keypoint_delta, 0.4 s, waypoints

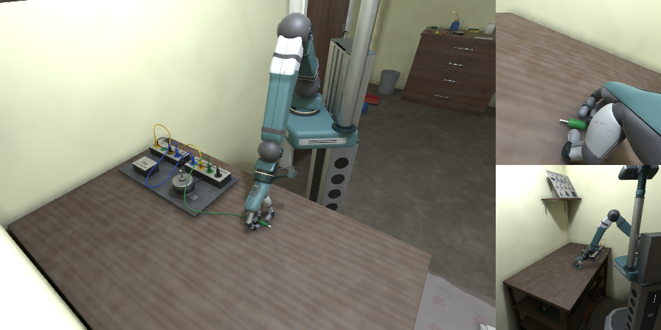R 34 668 579, 24 94 -24, -75 2 -66, 14, tips 17 26 106, 17 68 108, 6 43 74. Base. Camera 667, -1 60 80, 100 2 0

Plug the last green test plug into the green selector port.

R500502501496501496503501503t500504500i500496500m500500500 B500500500
